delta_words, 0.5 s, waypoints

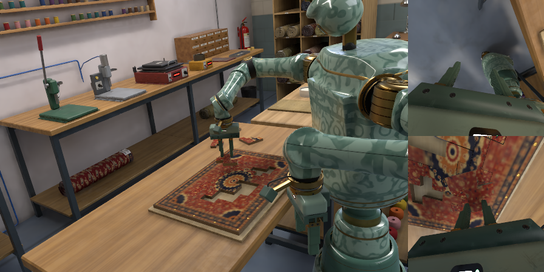R 23 568 1259, -1 100 0, -99 -1 10, 26. L 163 498 627, 1 100 0, -8 0 100, 69. Base. Camera 1511, -4 36 93, 99 12 0

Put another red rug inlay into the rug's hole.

R right 76 down 7 near 32 ccw 42 tipright 1 close 25 L right 0 B500500500
